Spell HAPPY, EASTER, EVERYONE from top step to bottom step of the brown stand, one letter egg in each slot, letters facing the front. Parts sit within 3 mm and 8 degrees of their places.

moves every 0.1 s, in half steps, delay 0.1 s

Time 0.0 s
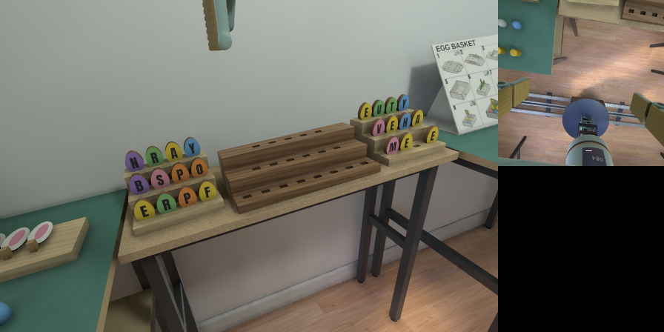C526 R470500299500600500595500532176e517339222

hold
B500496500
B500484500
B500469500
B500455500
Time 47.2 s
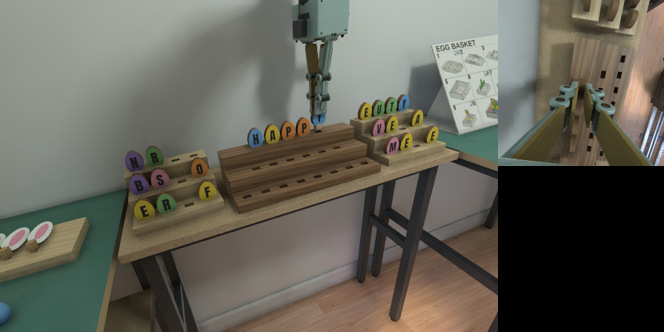C526 R541543418500600500532500405010e558398318

hold
hold
R500502500
R500504500
R500508500
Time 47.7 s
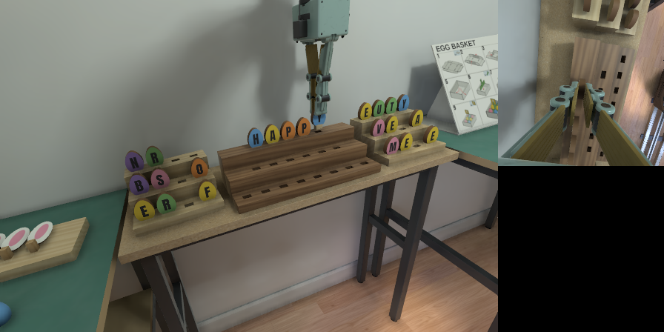C526 R541543418500600500532500405010e558398318

R498512499
R498514499
R500514500
R500512500
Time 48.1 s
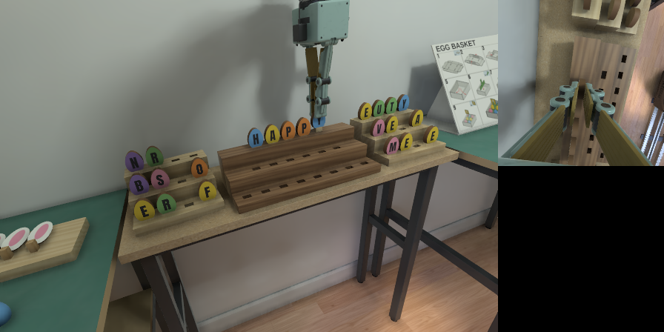C526 R541545418500600500532500405010e558399319

R500512500
R500510500
R500508500
R500506500500500500510
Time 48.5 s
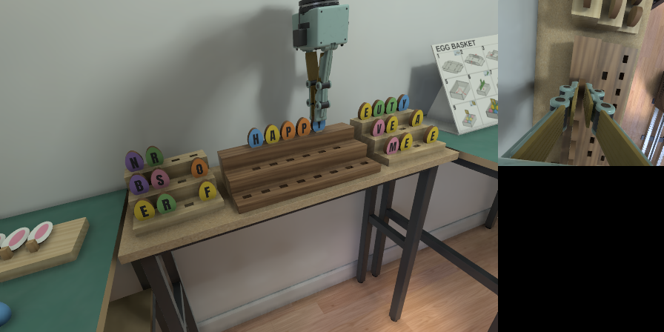C526 R541548418500600500532500405010e557401320

hold
hold
hold
hold
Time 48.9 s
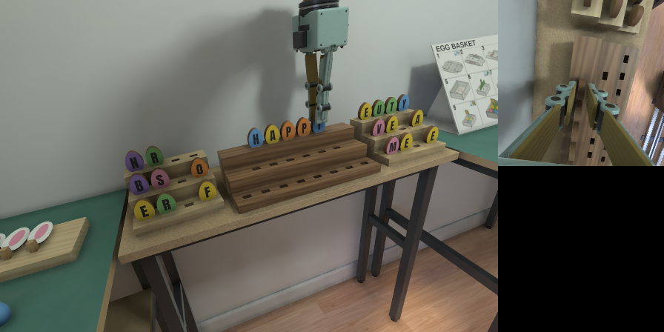C526 R541549418500600500532500405021e557401320

hold
hold
R500490500
R500478500
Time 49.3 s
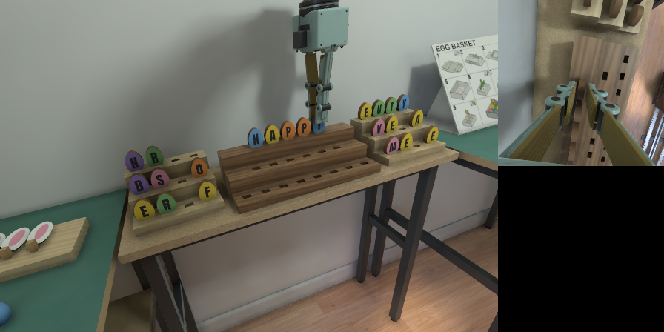C526 R541549418500600500532500405021e557401320

R502460501
R508450502
R528448512
R549454520
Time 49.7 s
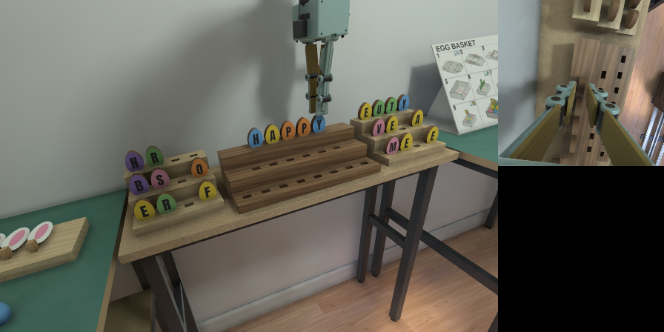C526 R541542419500600501532500405021e558398318

R573468530
R589478534
R599488541
R598496539500502500500
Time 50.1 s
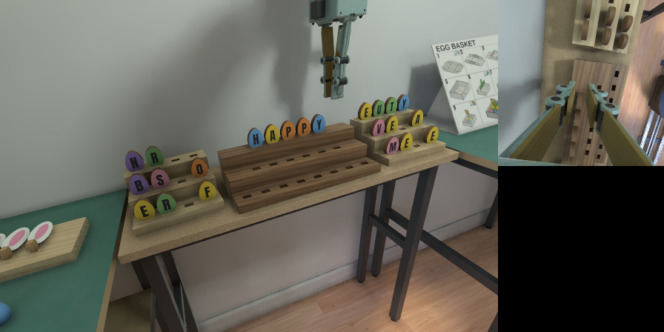C526 R555534424500600500532500405021e566397318

R591506535
R579514531
R562522525
R543524518
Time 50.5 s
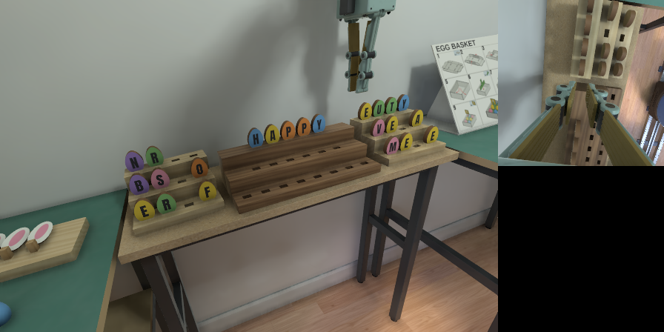C526 R573535431499600499531500405021e577403323

R524524510
R510518506
R502508501
hold
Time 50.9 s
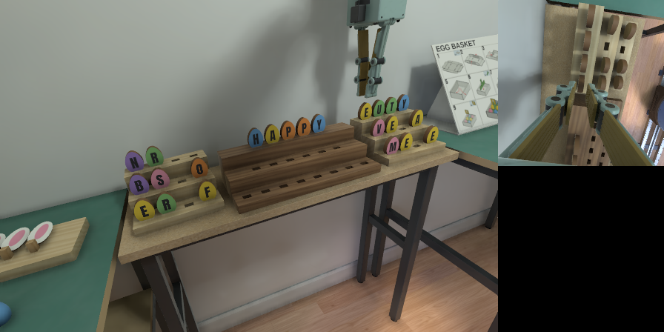C526 R580539434499600500531500405021e580407326

hold
hold
hold
R500508500
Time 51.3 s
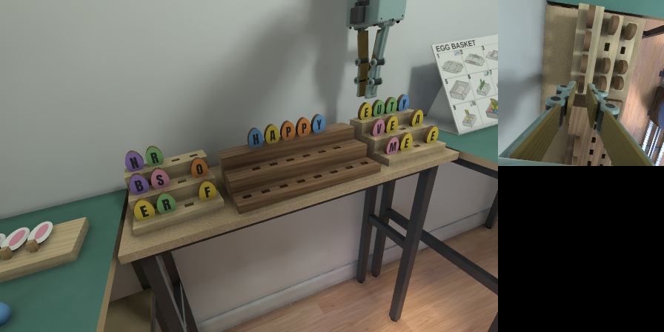C526 R580539434500600500531500405021e580407326

R500520500
R500534500
R500542500
R500536500
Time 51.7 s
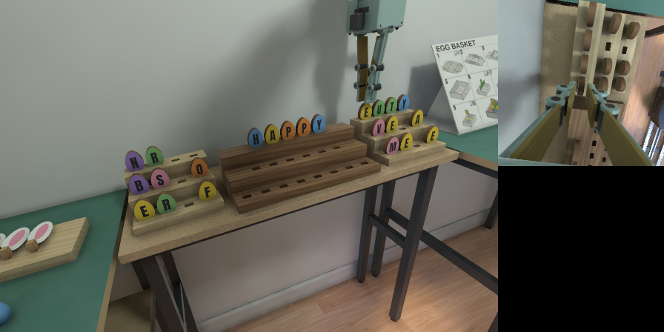C526 R580544434500600500531500405021e580409327

R500524500
R500508500
hold
hold
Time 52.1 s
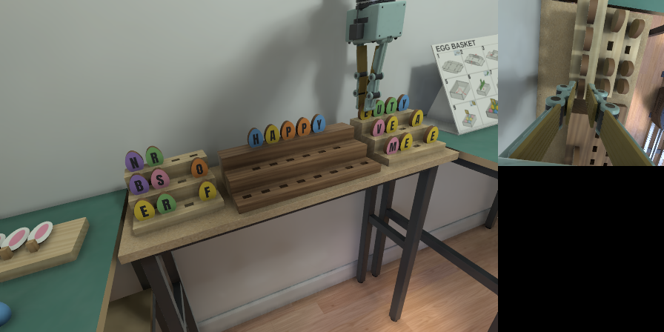C526 R580548434500600500531500405021e580411328

R500500500500500500479
hold
hold
hold
hold
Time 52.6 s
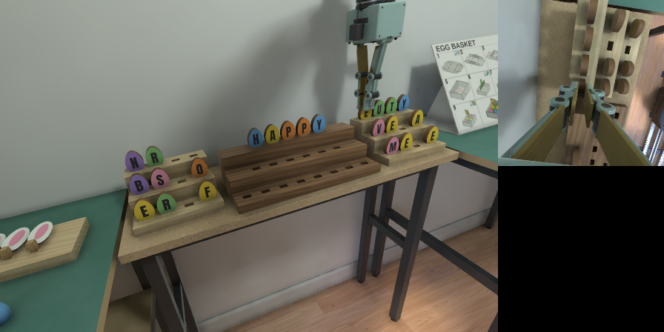C526 R580549434500600500531500405011e580411328

hold
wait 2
R500488500
R500472500
R495448497
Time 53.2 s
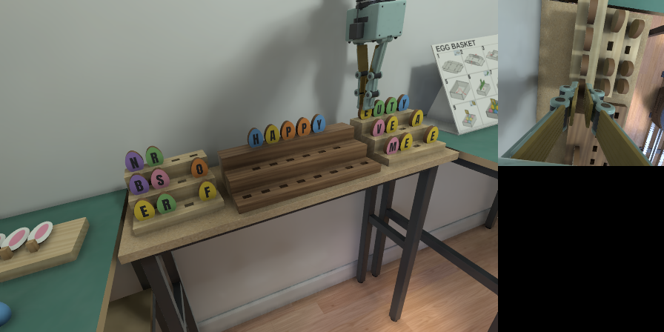C526 R580547434500600500531500405010e580411328

R484432493
R459426478
R436434467
R414452453
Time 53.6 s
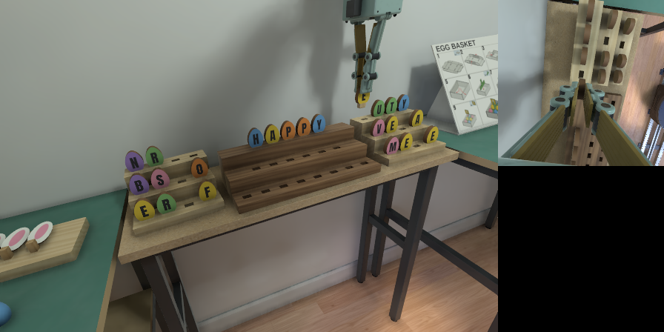C526 R574534431500600501531501405010e578403323

R402470449
R396486445
R394496444
R394504444
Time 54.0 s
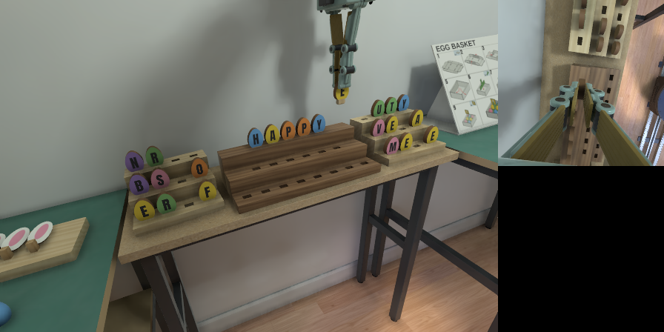C526 R554528421501600501531501405010e567393315

R396510445
R396514445
R396520445
R397526446
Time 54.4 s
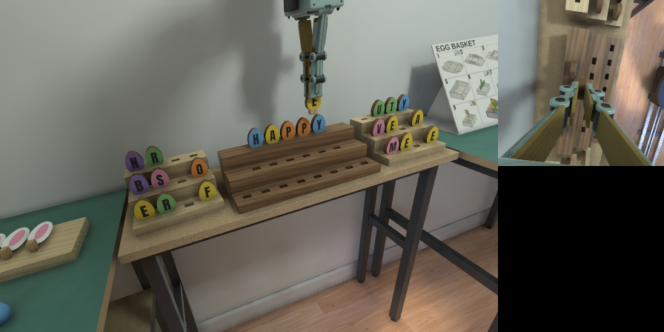C526 R533530409501600501531501405010e555387309

R399530447
R401536448
R402542449
R409550453
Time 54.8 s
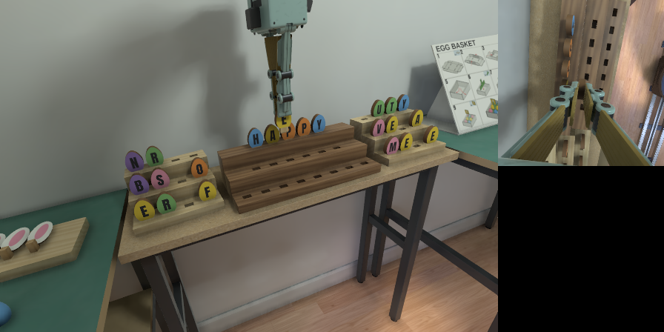C526 R512537398501600501531500405010e543386305

R419552456
R441554467
R459548478
R479536488
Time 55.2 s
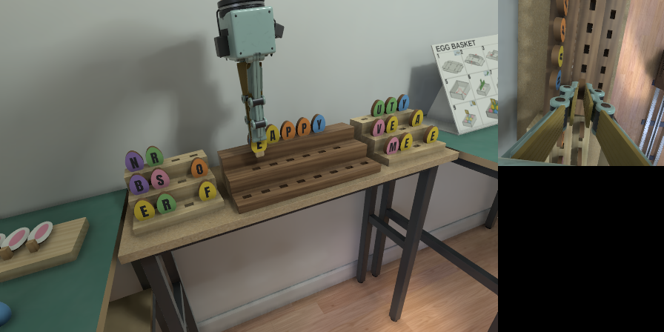C526 R497548390502600500531500405010e532390304

R491524495
R498512499
hold
hold
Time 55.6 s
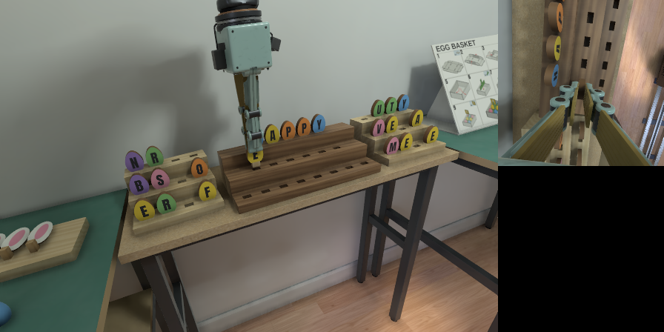C526 R495553389500600500531500405010e530392305

hold
R500502500
R500504500
R500508500
R500512500
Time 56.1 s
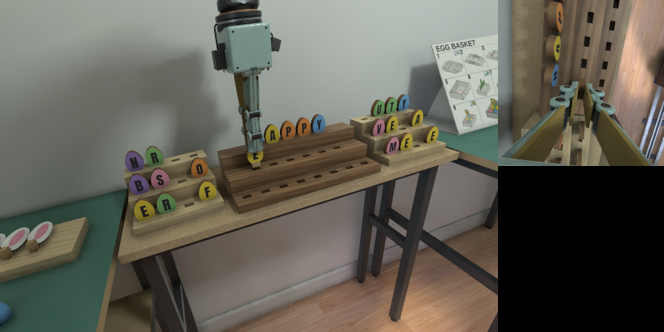C526 R495553389500600500531500405010e530392305

R500512500
R500512500
R500510500
R500512500
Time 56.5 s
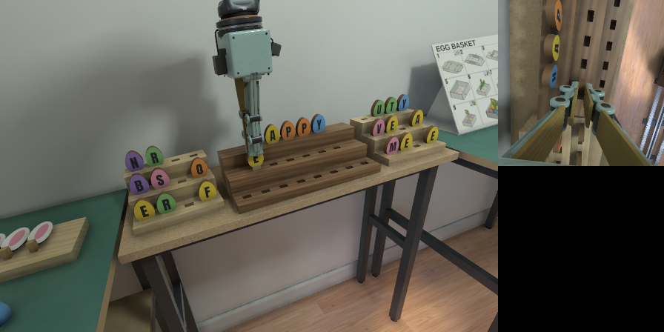C526 R495555389500600500531500405010e530394306

R500510500
R500508500
R500506500500498500510
hold
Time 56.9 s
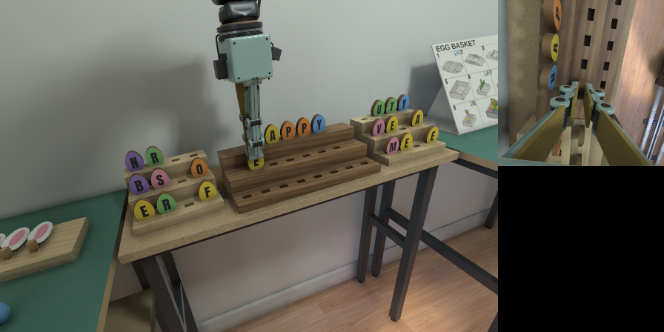C526 R495557389500600500531500405010e529395307

R500502500500500500500
hold
hold
hold
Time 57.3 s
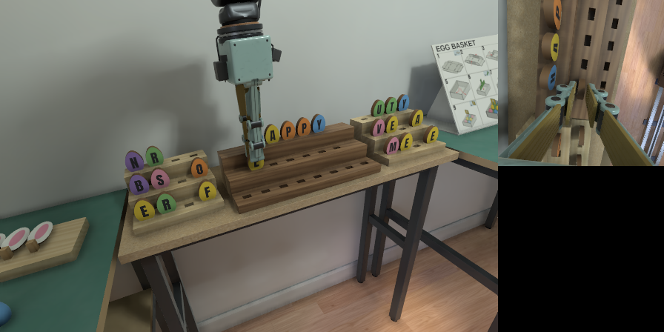C526 R495558389500600500531500405021e529395307

hold
hold
hold
hold
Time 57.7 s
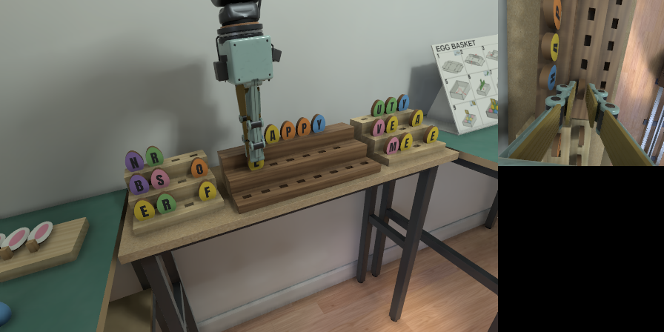C526 R495558389500600500531500405021e529395307

R500490500
R502476501
R504456500
R511444504
R534444513
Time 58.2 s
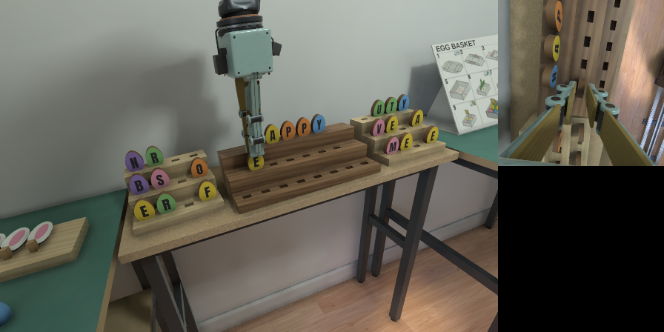C526 R495553389500600500531500405021e530392305

R561454522
R587464531
R599470533
R604478536
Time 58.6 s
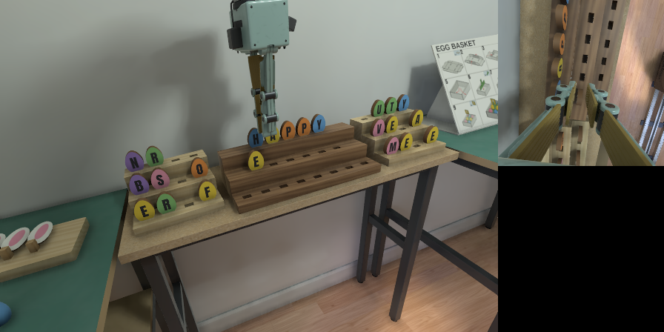C526 R506543393500600501531501405021e538387304

R606482537
R606484537
R608486537
R606490537
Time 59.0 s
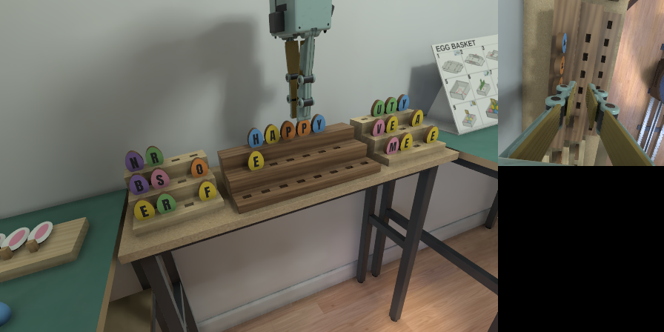C526 R528539400499600500531500405021e551386307

R606492537
R607494536
R608492537
R607494538
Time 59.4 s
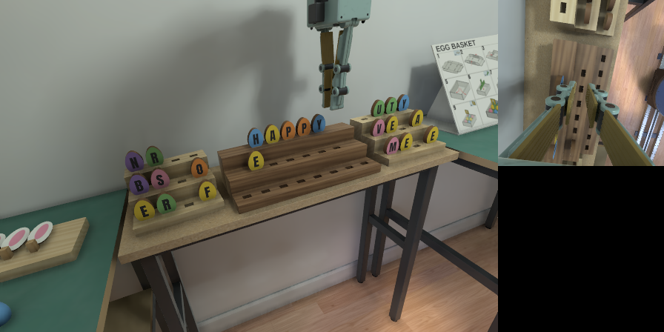C526 R550537408499600500531500405021e564388310

R607498538
R606500537
R606498537
R606500537
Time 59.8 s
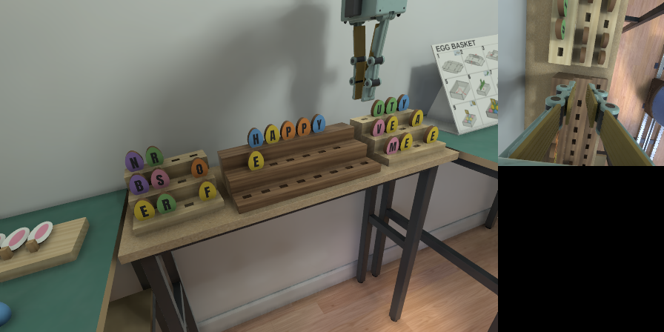C526 R572536416499600500531500405021e576391315

R608504537
R608506537
R606506537
R598510535
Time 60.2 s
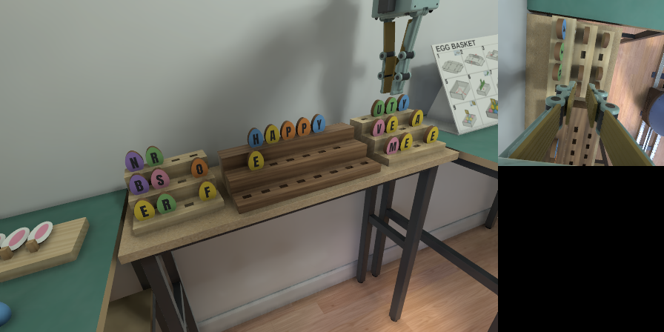C526 R594536424499600499531500405021e588398319

R588512532
R573516525
R556516519
R534516513
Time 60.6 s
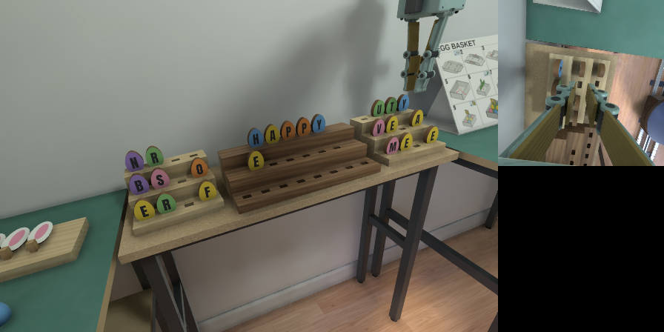C526 R613539430499600499531500405021e599406324

R516514507
R505510503
hold
hold
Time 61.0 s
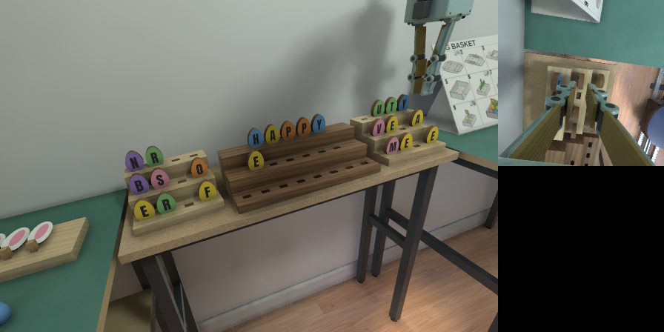C526 R618541432500600500531500405021e601409325

hold
R500510500
R500520500
R500542500
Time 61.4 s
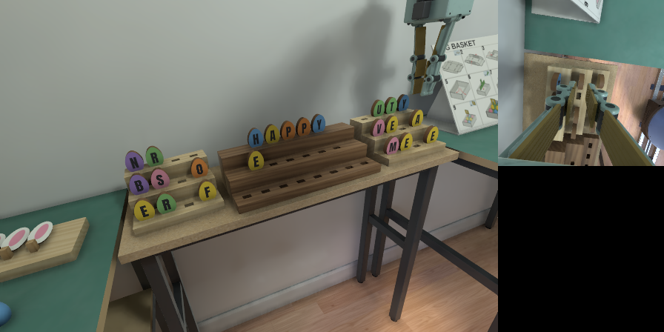C526 R617542432500600500531500405021e601409325

R499554502
R500560500
R500552500
R500538500
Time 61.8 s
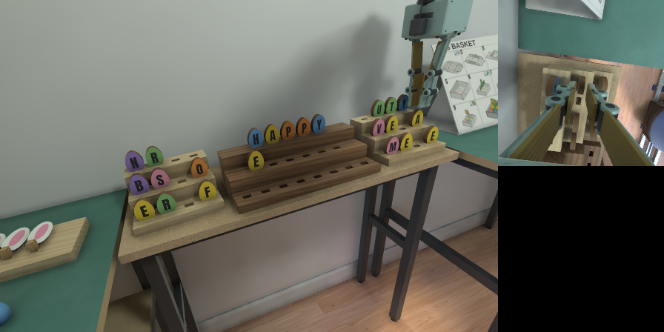C526 R617552432500600500531500405021e602414328

R500522500
R500508500
hold
hold
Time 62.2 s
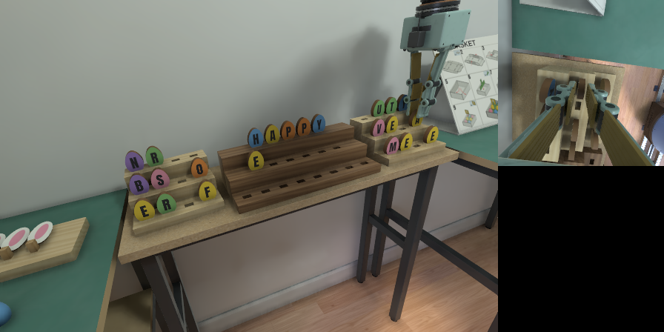C526 R617557432500600500531500405021e602416329

R500500500500500500479
hold
hold
hold
hold
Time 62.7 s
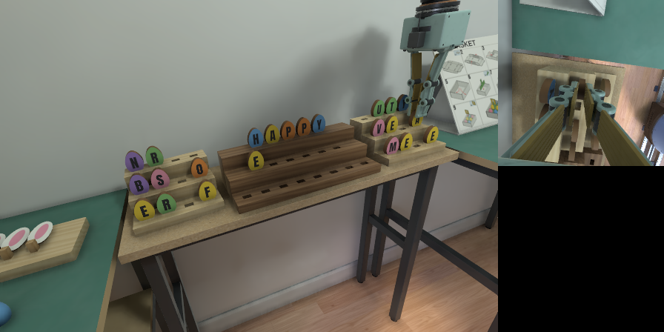C526 R617558432500600500531500405011e602416329

hold
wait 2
R500490500
R498476499
R495452497
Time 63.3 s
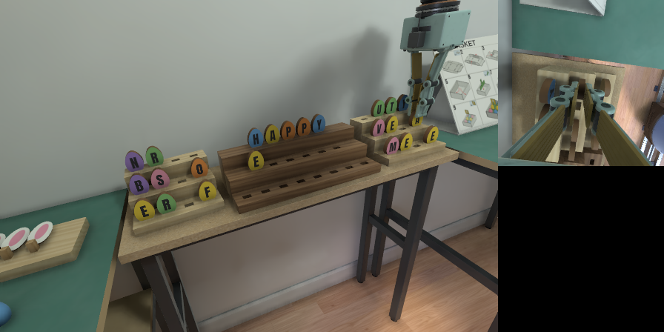C526 R617557432500600500531500405010e602416329

R484436495
R462430486
R436438478
R415452470
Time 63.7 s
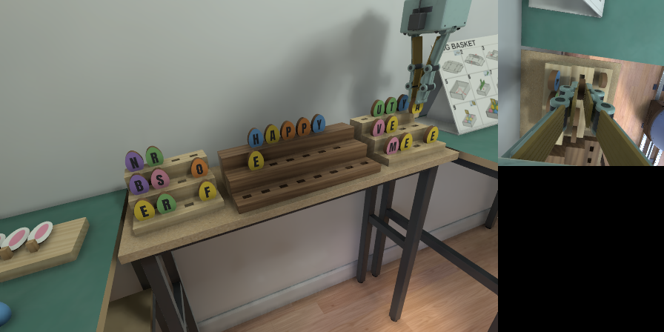C526 R615547431500600501531501405010e599408325

R401462467
R396478464
R393484462
R393492462
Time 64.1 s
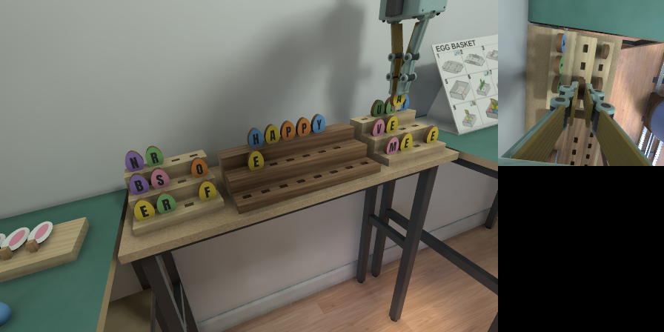C526 R595537424501600501531501405010e588397319

R393498462
R394502463
R393506462
R392508463
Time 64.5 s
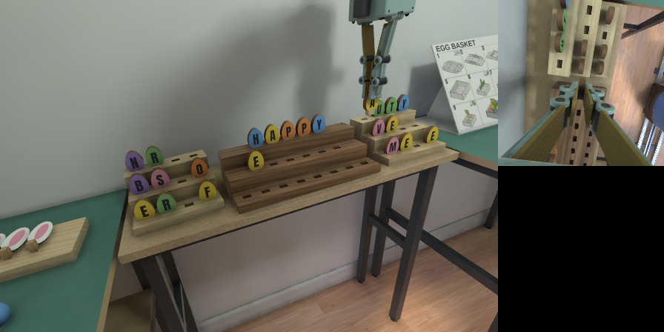C526 R573537416501600501531501405010e575391314

R393510464
R394512463
R394514463
R393518462
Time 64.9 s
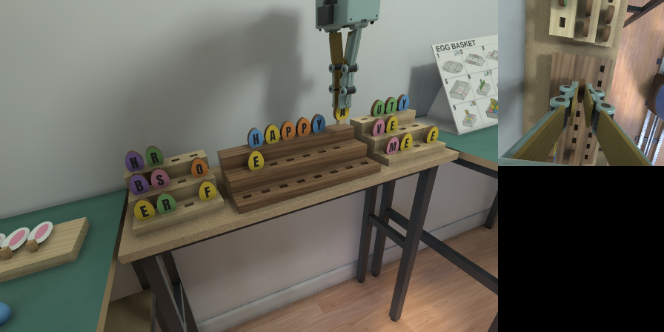C526 R551539408501600501531500405010e563388311

R394520463
R394524463
R396526464
R404528466
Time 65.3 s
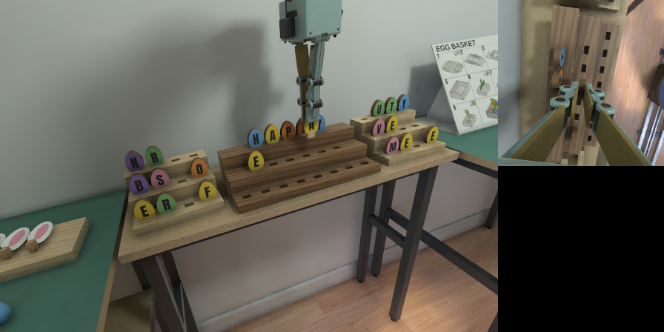C526 R529543401501600500531500405010e550388308

R413530469
R429528474
R446526482
R468522490
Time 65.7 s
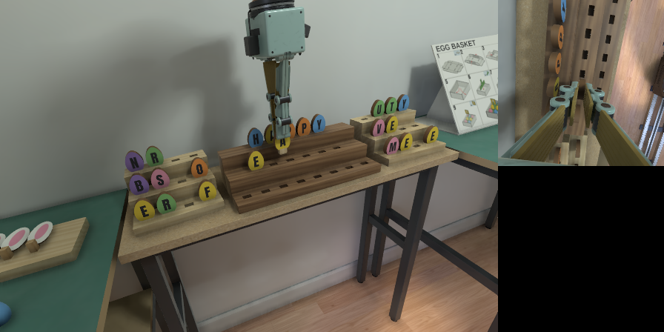C526 R511549394501600500531500405010e539390307

R484518495
hold
hold
hold
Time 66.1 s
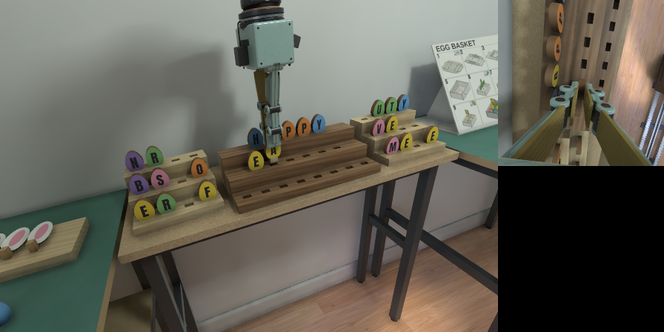C526 R506552393500600500531500405010e537392307

hold
R500502500
R500504500
R500508500
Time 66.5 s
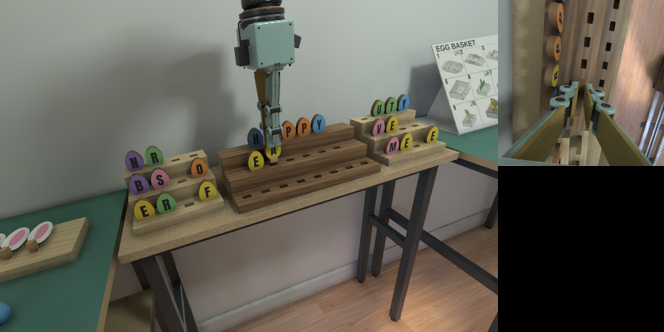C526 R506552393500600500531500405010e537392307

R500512500
R500512500
R500512500
R500512500
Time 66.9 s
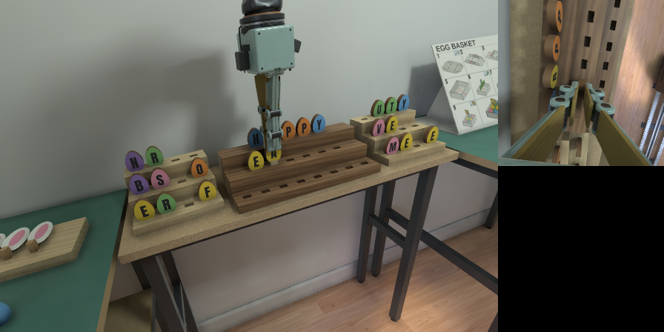C526 R506555393500600500531500405010e536393308

R500512500
R500510500
R500506500
R500506500500500500510
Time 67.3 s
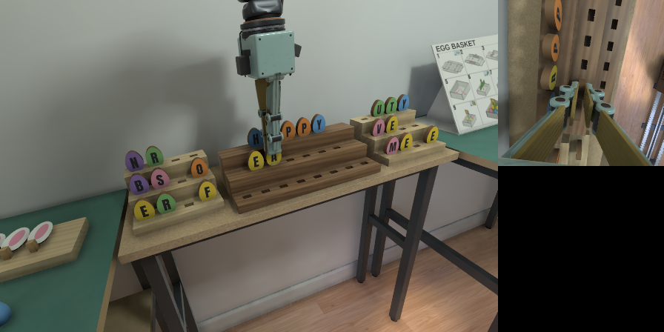C526 R506557393500600500531500405010e536394309

R500504500
hold
hold
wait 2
R500490500
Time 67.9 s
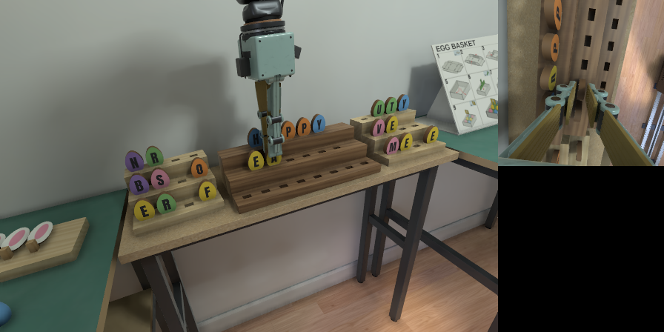C526 R506558393500600500531500405021e536395310

R500478500
R497458498
R488446497
R465446493
